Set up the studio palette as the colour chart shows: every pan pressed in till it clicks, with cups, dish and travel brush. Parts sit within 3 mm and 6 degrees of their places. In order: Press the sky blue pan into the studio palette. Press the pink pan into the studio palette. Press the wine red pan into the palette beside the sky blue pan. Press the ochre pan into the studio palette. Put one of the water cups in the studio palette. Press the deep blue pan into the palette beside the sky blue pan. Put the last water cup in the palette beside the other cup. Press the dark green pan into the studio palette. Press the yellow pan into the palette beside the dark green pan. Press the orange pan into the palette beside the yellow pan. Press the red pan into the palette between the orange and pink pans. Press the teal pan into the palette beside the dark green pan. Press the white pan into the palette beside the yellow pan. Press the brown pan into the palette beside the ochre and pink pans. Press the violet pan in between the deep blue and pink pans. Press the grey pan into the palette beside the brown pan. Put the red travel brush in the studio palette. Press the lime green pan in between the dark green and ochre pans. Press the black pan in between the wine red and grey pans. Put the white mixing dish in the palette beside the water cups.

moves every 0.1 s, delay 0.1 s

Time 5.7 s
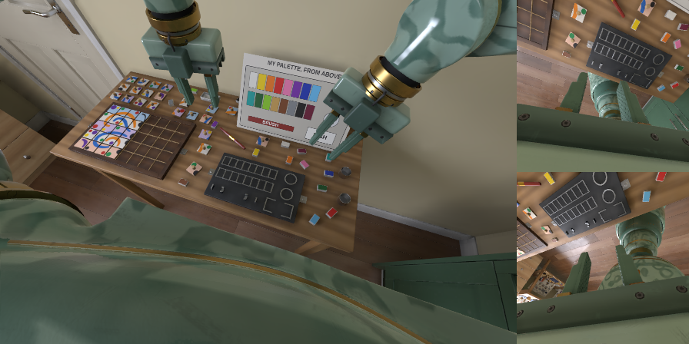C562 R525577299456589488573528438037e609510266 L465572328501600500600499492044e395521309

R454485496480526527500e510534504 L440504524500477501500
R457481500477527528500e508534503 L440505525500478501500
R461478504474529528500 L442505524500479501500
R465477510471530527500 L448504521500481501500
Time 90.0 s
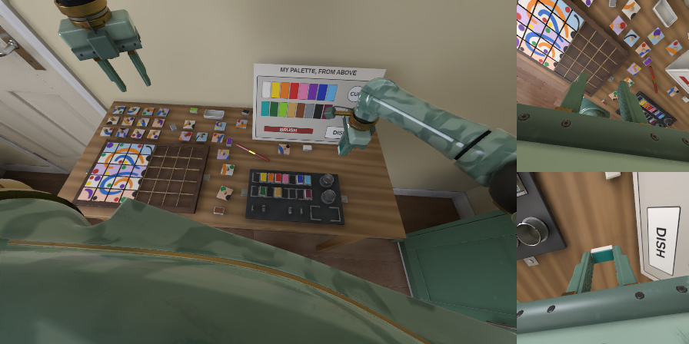C562 R561632334501600500508499600029e598562274 L429575343500600500593500537044e378528292

R436500471
R436500471
R435501471500499500500
R436501471
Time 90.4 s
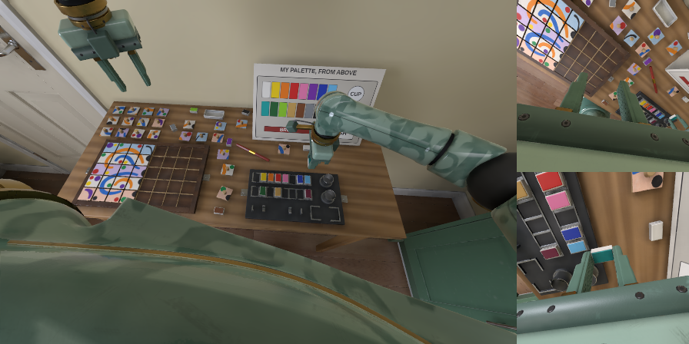C562 R534632322501600500506500600029e590564277 L429575343500600500593500537044e378528292

R436500471
R437499471
R440500472
R447502475500499501500
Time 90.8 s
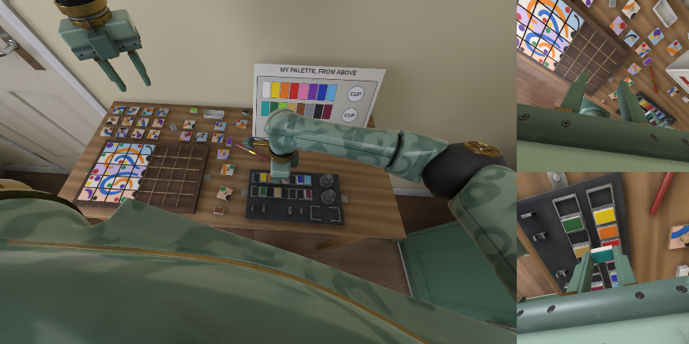C562 R511632311501600500506500600029e578565282 L429575342500600500593500537044e378528292

R463506483
R479510490
R492510496
R498508499
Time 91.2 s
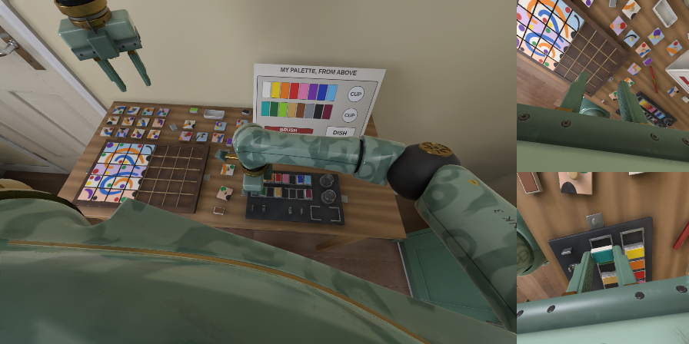C562 R496636304500600500505500600029e565569283 L429575342500600500593500537044e378528292

R500505500
hold
hold
hold
R501505499
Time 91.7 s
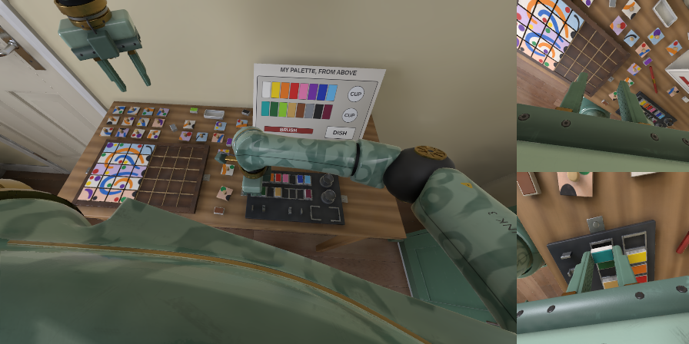C562 R496637304500600500505500600029e564569282 L429575343500600500593500537044e378528292

R502511499
R501512500
R500511500500501500500
R500510499
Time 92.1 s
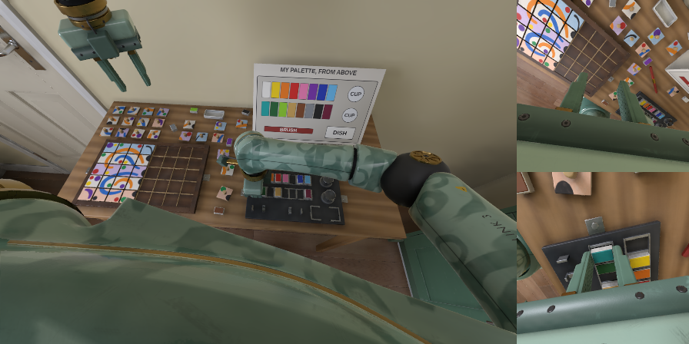C562 R497642304500600500506500600029e564572281 L429575343500600500593500537044e378528292

R500509500
R501504500
R501499500
R500497500
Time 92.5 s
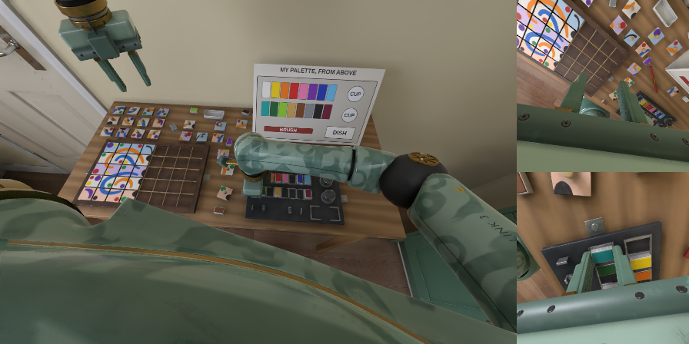C562 R497642304500600500506500600029e564572281 L429575342500600500593500537044e378528292

hold
hold
hold
R500499500
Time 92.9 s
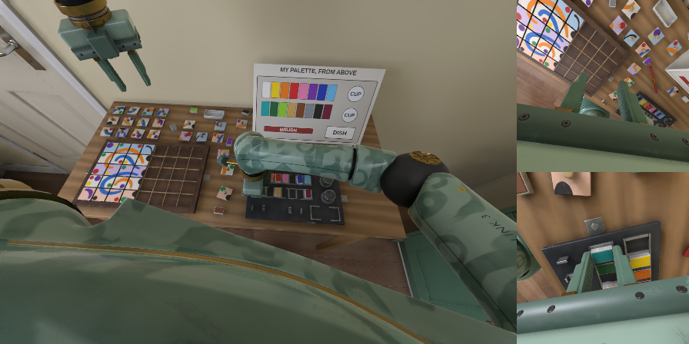C562 R497641304500600500506500600029e564572281 L429575343500600500593500537044e378528292

R500497499
hold
hold
hold
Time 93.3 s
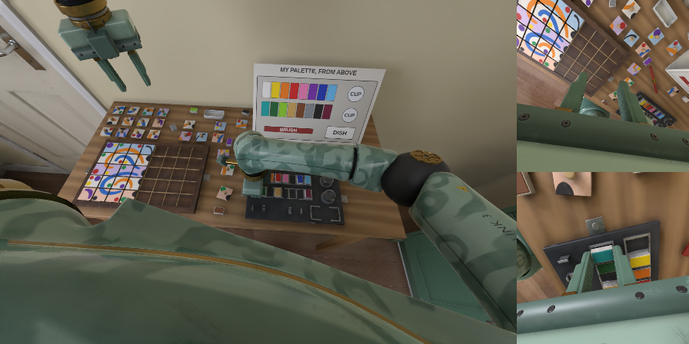C562 R497641304500600500506500600029e564571281 L429575343500600500593500537044e378528292

R500499500
R500497500
R500493500
R501492499
R501495499
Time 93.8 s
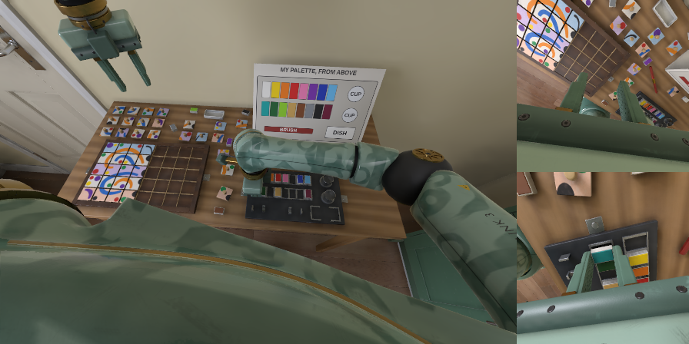C562 R497639304500600500506500600029e565570282 L429575343500600500593500537044e378528292

R500498500
hold
hold
R500504499
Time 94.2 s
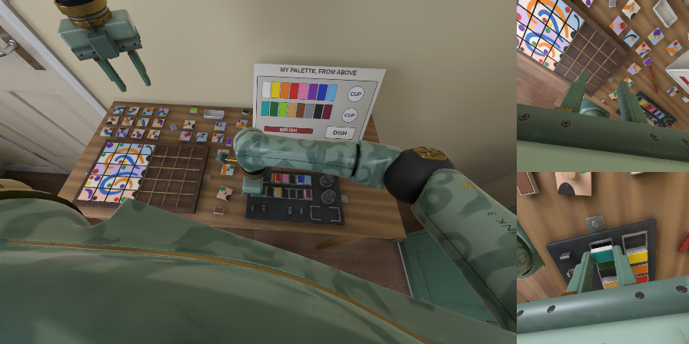C562 R497638304500600500506500600029e565570282 L429575342500600500593500537044e378528292

R500508499
R500508500
R500507500
R500505499
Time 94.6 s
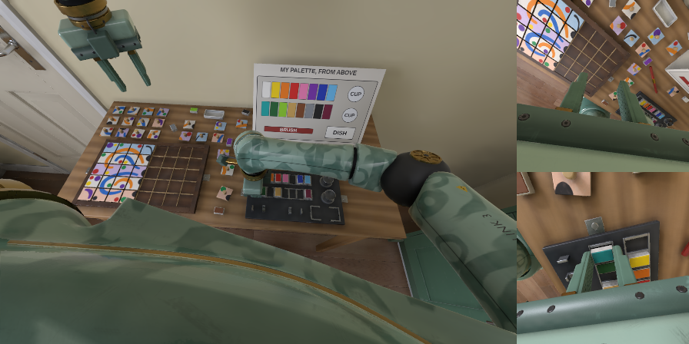C562 R497641304500600500506500600029e564572281 L429575342500600500593500537044e378528292

R500503500
hold
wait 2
R500506500
R500510500
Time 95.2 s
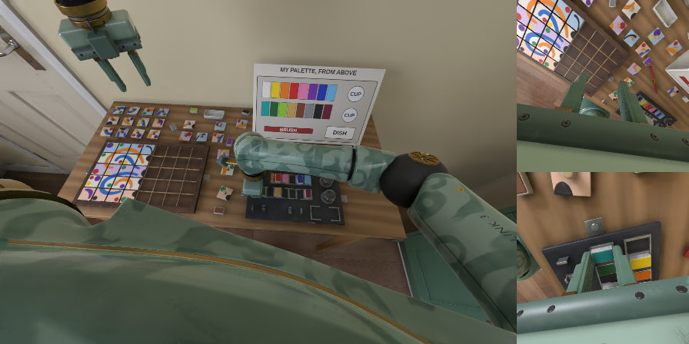C562 R497642304500600500506500600029e564572281 L429575343500600500593500537044e378528292

hold
R500509500
hold
hold
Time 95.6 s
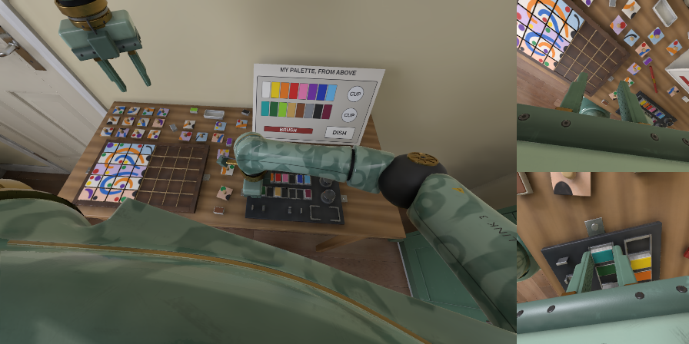C562 R496642304500600500506500600029e563572281 L429575343500600500593500537044e378528293

R500503500
R500499500
R500497500
hold
hold
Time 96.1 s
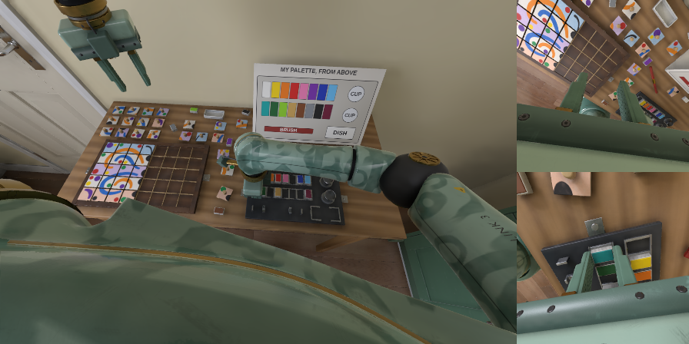C562 R497642304500600500506500600029e564572281 L429575342500600500593500537044e378528292

hold
R500497500500499500510
R500497500500499500508
hold
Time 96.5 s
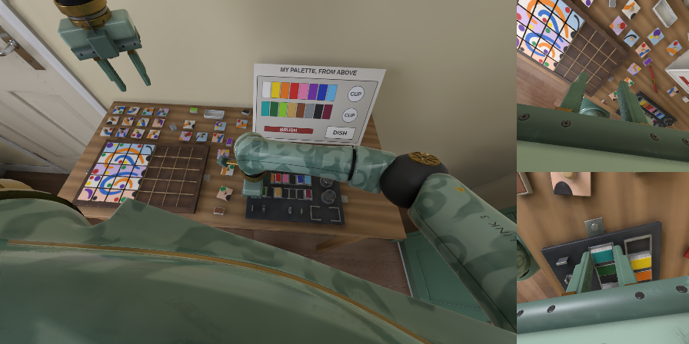C562 R497641304500600500505500600038e564572281 L429575342500600500593500537044e378528292

hold
R500499499
R500494499
R501488501500502500500
R506484506500507500500
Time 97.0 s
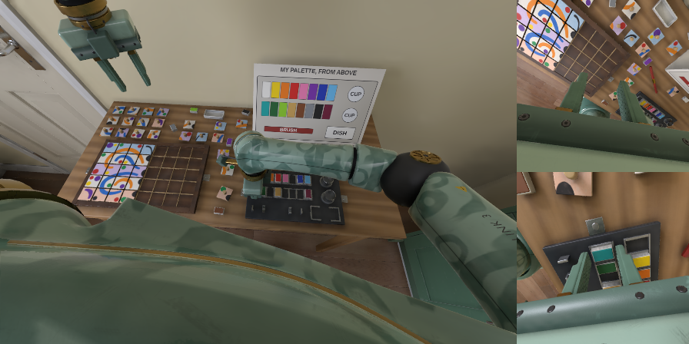C562 R497639304500600500506500600037e565570282 L429575342500600500593500537044e378528292

R513483512500512500500
R523489520500521500500
R532495528500530500500
R536499532500534500500
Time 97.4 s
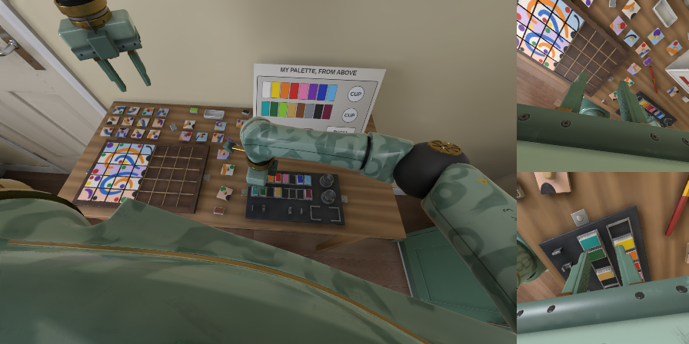C562 R502634309500600500524500597037e569567283 L429575343500600500593500537044e378528292

R537499534500535500500
R537499534501535500500
R536500533501534500500
R537500533501534500500
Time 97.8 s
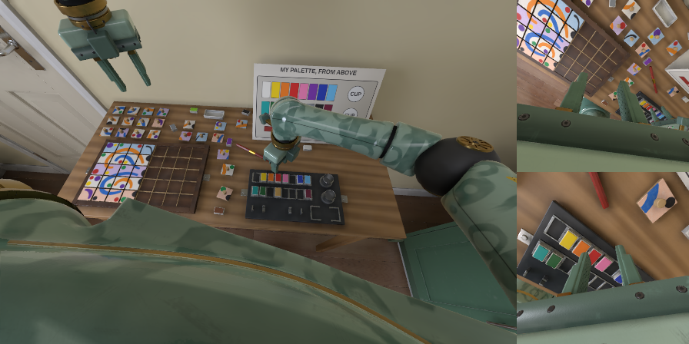C562 R520634326500600500574500567037e576563283 L429575342500600500593500537044e378528292

R537499533501535500500
R537500533501535500500
R535501532500533500500
R529505526500528500500
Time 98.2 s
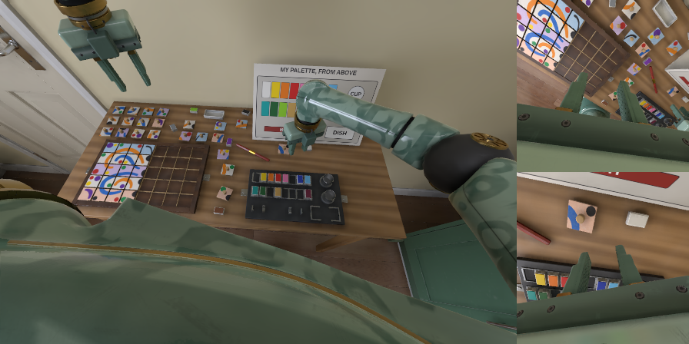C562 R535634341500600500598500521037e575562284 L429575342500600500593500537044e378528292

R522508520501521499500
R513509511501512499500
R504507504
R500504501
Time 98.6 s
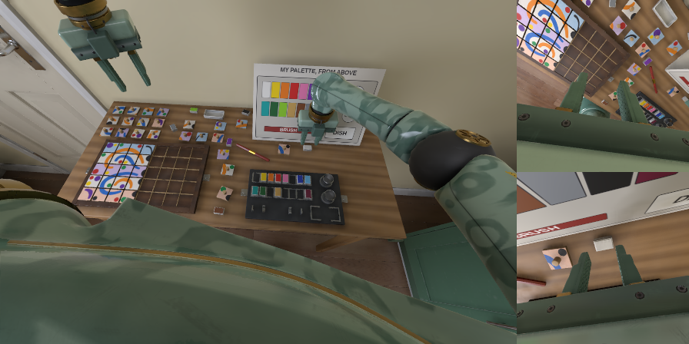C562 R544637348500600499600500494037e571563284 L429575342500600500593500537044e378528292

R499502500501500500500
hold
hold
hold
